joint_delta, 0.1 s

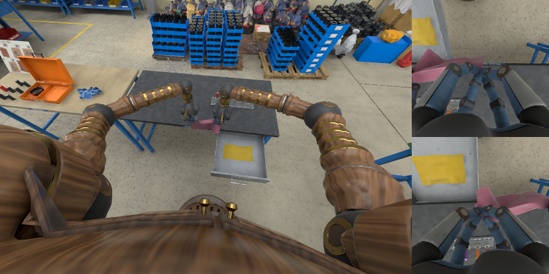R joints 23 71 -101 86 73 -76 21, 685 -3 963, 0 6 -100, 71 70 4, 7, tips 0 -4 178, 9 5 178, 0 22 173, -14 4 177. L joints 46 64 -96 93 66 -84 5, 685 194 963, 0 -5 -100, -71 71 -3, 0, tips 0 12 177, 20 2 179, 2 -3 181, -10 2 181. Torso joints 515. Base. Camera 101 6 1743, 50 8 -86, 15 -99 0

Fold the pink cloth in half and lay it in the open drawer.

R498500500497501499499493t500514491i479495486m500496497r518496489 L499500501497501500498500t500488493i479498488m498523486r527497483 B498499499
